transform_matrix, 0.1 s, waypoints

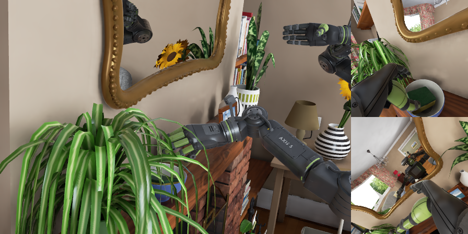R 380 -21 440, 44 89 -8, 90 -44 -3, 96, tips 15 -12 123, 21 106 124, 4 106 125, -13 107 122, -28 104 102. L 580 481 135, 60 2 -80, -52 -75 -41, 76, tips 15 -2 124, 21 -93 125, 4 -93 125, -12 -93 122, -28 -92 108. Camera 176 1538 581, 35 -89 -29, -92 -39 9
right matrix: 0.059 0.896 0.440 0.380 0.060 -0.443 0.894 -0.021 0.996 -0.027 -0.080 0.440; gripper: 0.096; thumb: 0.015 -0.012 0.123; index: 0.021 0.106 0.124; middle: 0.004 0.106 0.125; ring: -0.013 0.107 0.122; little: -0.028 0.104 0.102
left matrix: 0.610 -0.521 0.597 0.580 -0.663 -0.749 0.024 0.481 0.435 -0.410 -0.802 0.135; gripper: 0.076; thumb: 0.015 -0.002 0.124; index: 0.021 -0.093 0.125; middle: 0.004 -0.093 0.125; ring: -0.012 -0.093 0.122; little: -0.028 -0.092 0.108

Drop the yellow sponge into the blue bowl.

right matrix: 0.058 0.896 0.441 0.380 0.059 -0.444 0.894 -0.022 0.997 -0.026 -0.079 0.440
left matrix: 0.610 -0.524 0.595 0.522 -0.663 -0.748 0.022 0.479 0.434 -0.408 -0.804 0.148; gripper: 0.088; thumb: 0.015 0.005 0.124; index: 0.021 -0.099 0.125; middle: 0.004 -0.099 0.125; ring: -0.012 -0.099 0.122; little: -0.028 -0.098 0.106
